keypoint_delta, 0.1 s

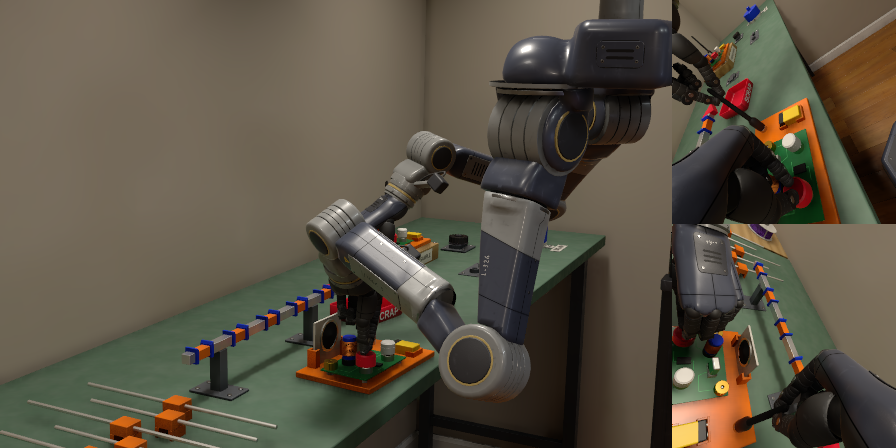R 63 395 1590, 0 100 0, -96 0 -29, 0, tips 12 40 124, 17 55 126, 6 44 70, -9 40 63, -22 40 57. L 51 466 1418, 0 100 1, -30 1 -95, 0, tips 15 -37 124, 16 -56 126, 7 -44 74, -10 -41 66, -22 -39 60. Base. Camera 533, 0 19 98, 100 -1 0

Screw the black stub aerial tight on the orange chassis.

R499501499506499502497499499t502495500i499504500m500500500r500500500l500500500 L498513501499500492503500503t500503501i498488502m500500500r500500500l500500500 B500500500
